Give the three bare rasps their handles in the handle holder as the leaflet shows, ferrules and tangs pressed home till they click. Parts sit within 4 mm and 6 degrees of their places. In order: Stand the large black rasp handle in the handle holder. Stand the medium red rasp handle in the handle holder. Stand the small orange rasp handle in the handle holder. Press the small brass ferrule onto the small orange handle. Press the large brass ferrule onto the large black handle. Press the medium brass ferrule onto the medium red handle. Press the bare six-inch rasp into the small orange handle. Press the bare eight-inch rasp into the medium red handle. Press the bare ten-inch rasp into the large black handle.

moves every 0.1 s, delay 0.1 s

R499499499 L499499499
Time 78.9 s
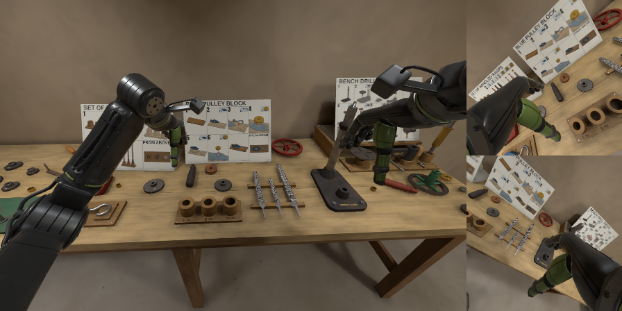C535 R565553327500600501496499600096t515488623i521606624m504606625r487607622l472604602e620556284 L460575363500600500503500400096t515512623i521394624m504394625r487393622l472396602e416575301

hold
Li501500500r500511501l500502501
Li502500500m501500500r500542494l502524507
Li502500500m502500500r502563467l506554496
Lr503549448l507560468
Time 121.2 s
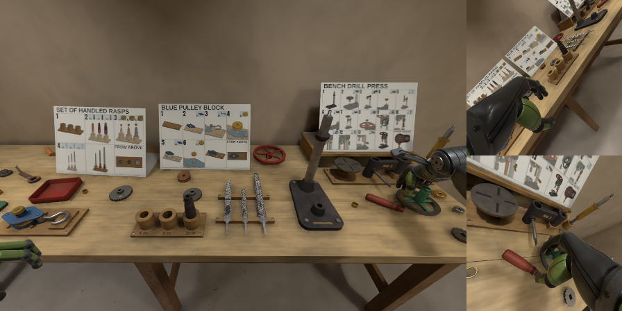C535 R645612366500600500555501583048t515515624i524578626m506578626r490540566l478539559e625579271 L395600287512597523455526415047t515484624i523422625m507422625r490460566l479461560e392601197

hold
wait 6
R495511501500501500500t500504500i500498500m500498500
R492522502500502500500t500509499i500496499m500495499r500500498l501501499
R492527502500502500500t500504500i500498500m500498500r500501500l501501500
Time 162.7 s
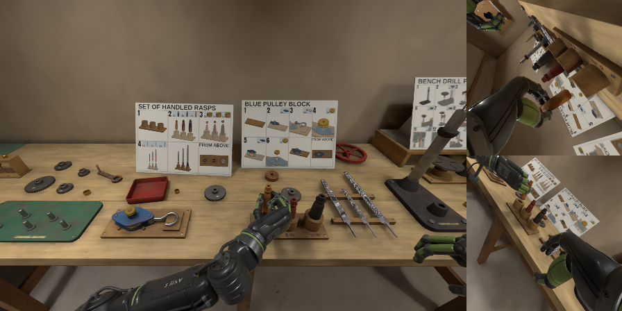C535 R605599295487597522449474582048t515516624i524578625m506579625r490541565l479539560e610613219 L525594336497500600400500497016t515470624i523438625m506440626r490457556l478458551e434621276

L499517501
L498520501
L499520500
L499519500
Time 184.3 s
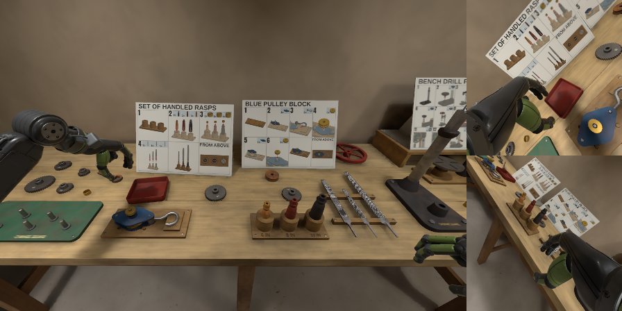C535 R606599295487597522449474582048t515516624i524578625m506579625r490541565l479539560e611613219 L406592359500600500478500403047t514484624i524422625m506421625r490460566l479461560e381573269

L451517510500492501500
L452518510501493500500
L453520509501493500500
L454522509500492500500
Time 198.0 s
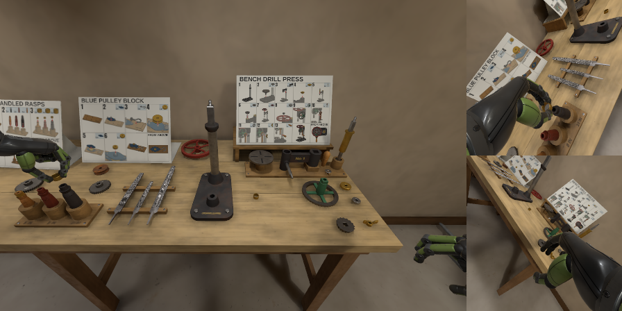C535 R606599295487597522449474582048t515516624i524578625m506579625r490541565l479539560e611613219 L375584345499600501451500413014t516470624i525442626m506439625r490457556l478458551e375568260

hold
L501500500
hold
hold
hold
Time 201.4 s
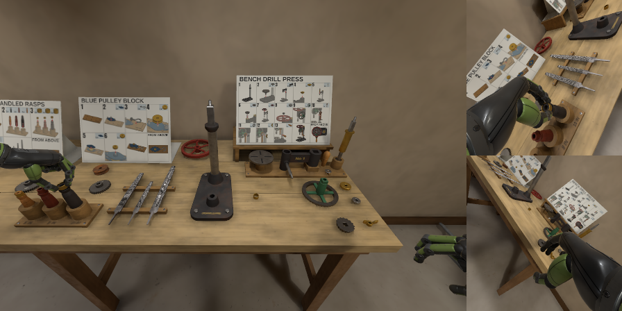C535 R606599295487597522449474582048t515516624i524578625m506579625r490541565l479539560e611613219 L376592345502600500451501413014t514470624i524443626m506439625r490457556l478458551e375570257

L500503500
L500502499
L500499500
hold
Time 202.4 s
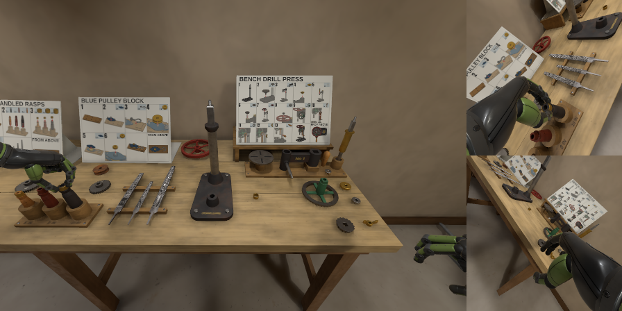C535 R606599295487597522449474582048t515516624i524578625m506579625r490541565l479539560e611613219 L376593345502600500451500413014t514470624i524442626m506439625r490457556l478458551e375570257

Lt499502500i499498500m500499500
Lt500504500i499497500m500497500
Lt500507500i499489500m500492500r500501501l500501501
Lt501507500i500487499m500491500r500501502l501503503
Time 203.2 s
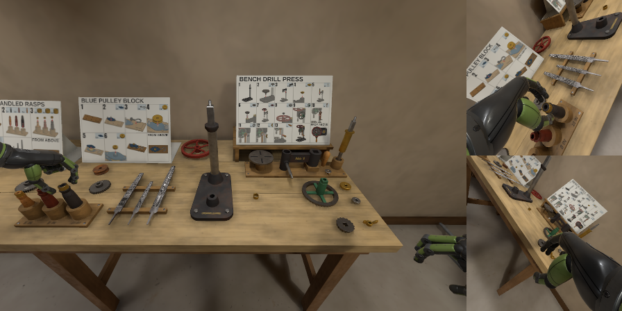C535 R606599295487597522449474582048t515516624i524578625m506579625r490541565l479539560e611613219 L376593345502600500451501413033t515478624i523429625m506429625r490459562l479461556e375570257

Lr500501503l500500503
Lr500500502
Lr500500501l500500501
L501495500
L501483500
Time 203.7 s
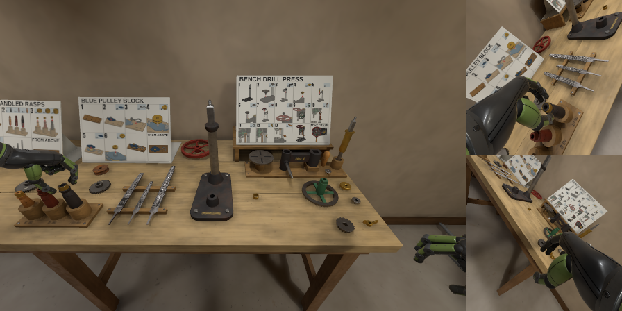C535 R606599295487597522449474582048t515516624i524578625m506579625r490541565l479539560e611613219 L376592345502600500451501413033t515477624i523430625m506429625r490460566l478461559e375570258

L506474499t500507500i500492500m500492500
L520471496
L535474493t500506500
L545480492500501500500
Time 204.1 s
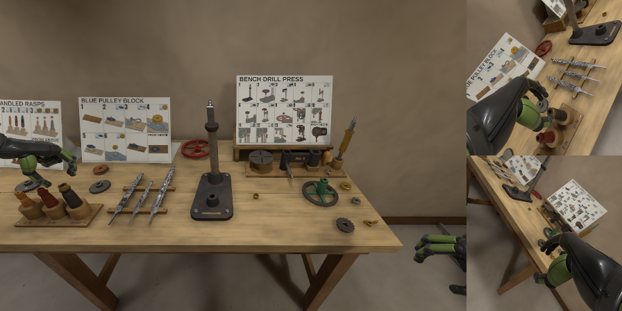C535 R606599295487597522449474582048t515516624i524578625m506579625r490541565l479539560e611613219 L381582344502600500451501413045t515483624i523423625m506422625r490460566l479461559e375568259

L549487494
L551492496
L552495497
L552497499500501500500
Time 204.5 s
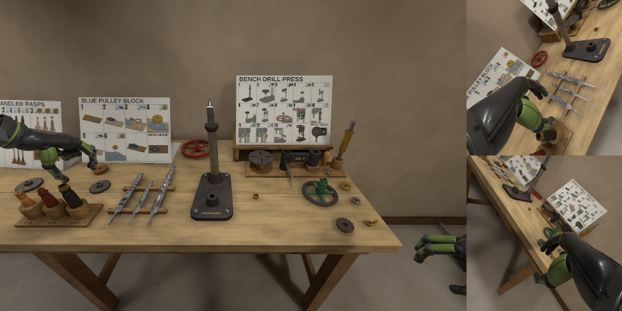C535 R606599295487597522449474582048t515516624i524578625m506579625r490541565l479539560e611613219 L403577342501600500450500413048t515484624i523422625m506421625r490460566l479461559e376569261

L552498500
L552500502
L552503503
L552505504e517504525
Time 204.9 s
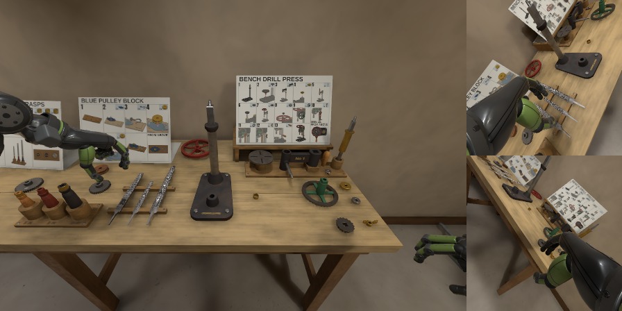C535 R606599295487597522449474582048t515516624i524578625m506579625r490541565l479539560e611613219 L429577343501600500449500414048t515485624i523422625m506421625r490460566l479461559e381572271

L551506505500501500500e519503526
L551507507
L550509508
L550510509
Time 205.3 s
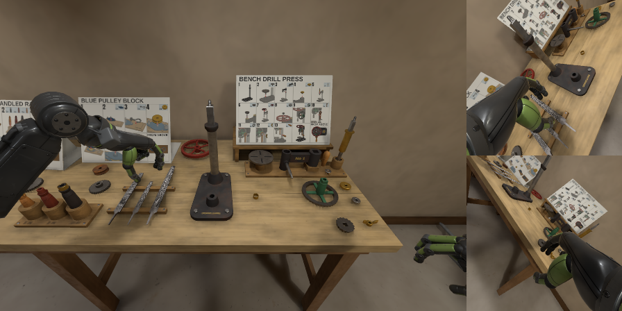C535 R606599295487597522449474582048t515516624i524578625m506579625r490541565l479539560e611613219 L448580345501600500449500414048t515485624i523422625m506421625r490460566l479461559e391573283

L549511509
L548513511501501500500
L547514512
L547516512
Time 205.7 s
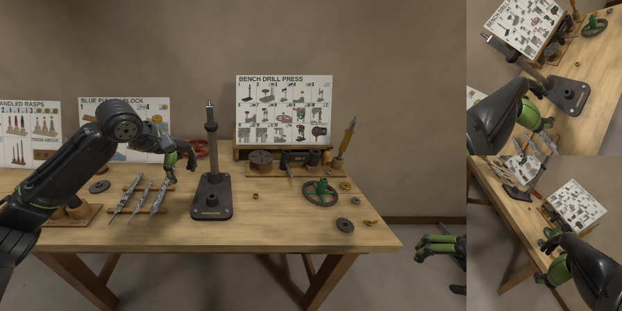C535 R605599295487597522449474582048t515516624i524578625m506579625r490541565l479539560e611613219 L472586351500600500448500415048t515485624i523422625m506421625r490460566l479461559e404576294

L546517513
L545518515
L544519515500501500500
L543521516
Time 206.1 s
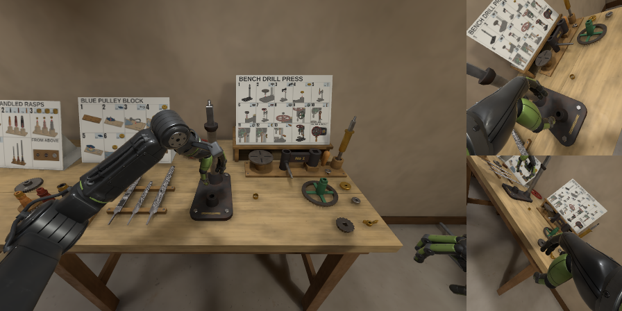C535 R605599295487597522449474582048t515516624i524578625m506579625r490541565l479539560e611613219 L492595358500600499447499415048t515485624i523422625m506421625r490460566l479461559e420578302

L542523517
L540524517
L538525517
L534527517501501499500
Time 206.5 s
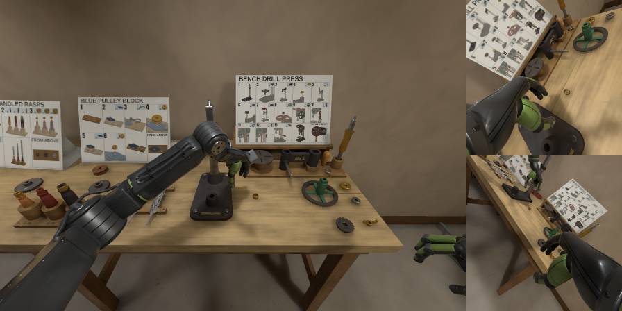C535 R605599295487597522449474582048t515516624i524578625m506579625r490541565l479539560e611613219 L508604365500600499447499415048t515485624i523422625m506421625r490460566l479461559e437581306

L529527515
L520524512501500500500
L512517508
L504509503
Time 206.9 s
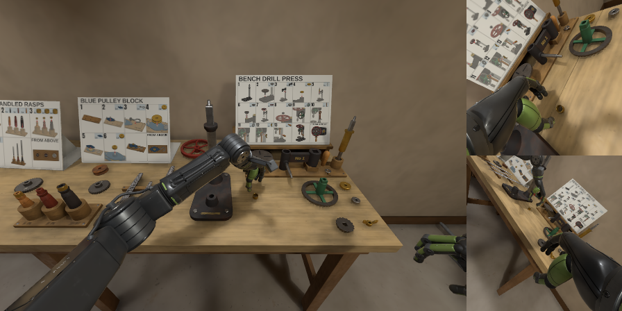C535 R605599295487597522449474582048t515516624i524578625m506579625r490541565l479539560e610613219 L520615371499600499446499416048t515485624i523422625m506421625r490460566l479461559e448582306

hold
hold
hold
hold
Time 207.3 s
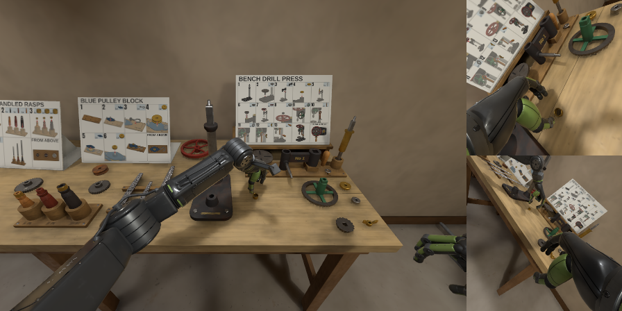C535 R605599295487597522449474582048t515516624i524578625m506579625r490541565l479539560e611613219 L521617372500600500446500416048t515485624i523422625m506421625r490460566l479461559e448583306

hold
hold
L498498499
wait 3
L499504492t500494500i500505500m500504500e494502499
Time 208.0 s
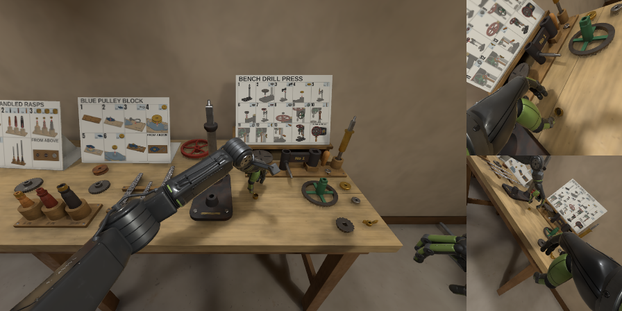C535 R605599295487597522449474582048t515516624i524578625m506579625r490541565l479539560e611613219 L520616372500600500446500416048t515485624i523422625m506421625r490460566l479461559e448583306

L499509485
L499507488t500495500m500504500
Lt500499500i500499500m501500500
Lt500495499i500502500m500502500r500500499
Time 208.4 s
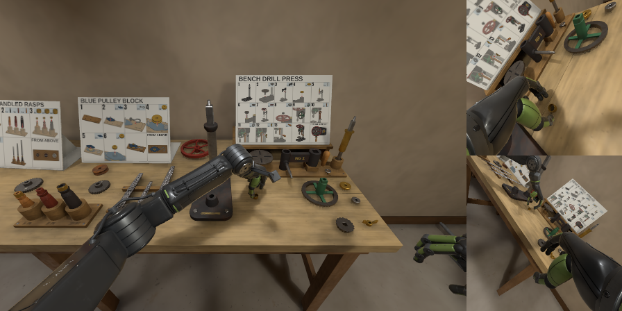C535 R605599295487597522449474582048t515516624i524578625m506579625r490541565l479539560e611613219 L520619368500600500446500416038t515479625i523426625m506426625r490460566l479461559e445585305

Lt500499500m500503500r500501500
Lt500495499r500500499
L499501499t500501500i500499500m500499500r500500501
L499503499t500502500i501500500m500500501
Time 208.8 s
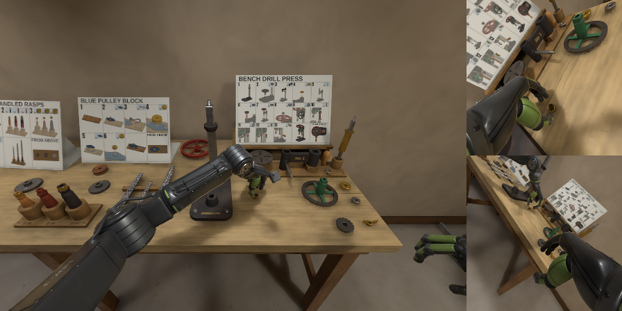C535 R605599295487597522449474582048t515516624i524578625m506579625r490541565l479539560e611613219 L520619368500600500446500416032t515476624i523428625m506428625r490460565l479461559e445585305

L499505500
L499505500i500501500m500501500
L499505499
L499504499
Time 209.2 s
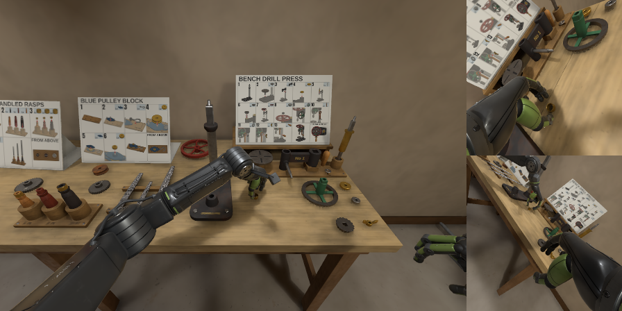C535 R605599295487597522449474582048t515516624i524578625m506579625r490541565l479539560e611613219 L520622368500600500446500416035t515478624i524428625m506428625r490460566l479461559e445586304

L499503499
L499503499
L499503499
L499503500
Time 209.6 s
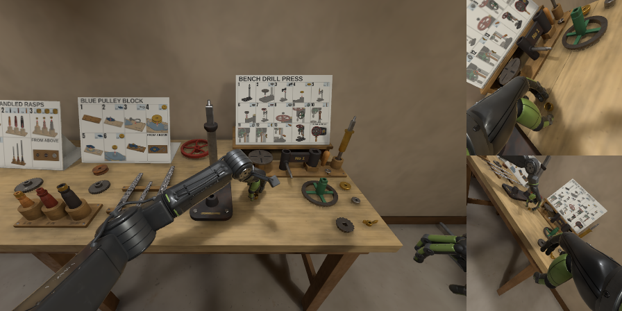C535 R605599295487597522449474582048t515516624i524578625m506579625r490541565l479539560e611613219 L520624368500600500446500416035t515478624i524428625m506428625r490460566l479461559e445587304

L499502500
L499502499
L499502499
L499502499
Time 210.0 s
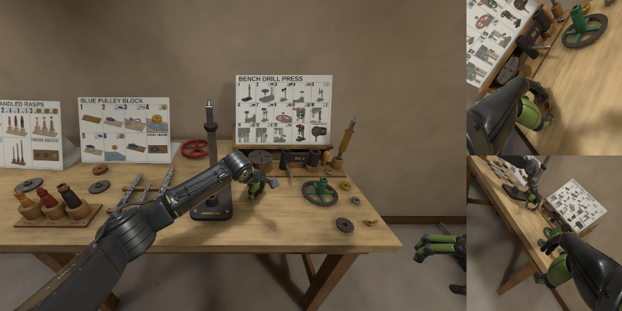C535 R605599295487597522449474582048t515516624i524578625m506579625r490541565l479539560e611613219 L520625368500600500446500416035t515478624i524428625m506428625r490460566l479461559e445588304

L499503499
L499499499
hold
hold
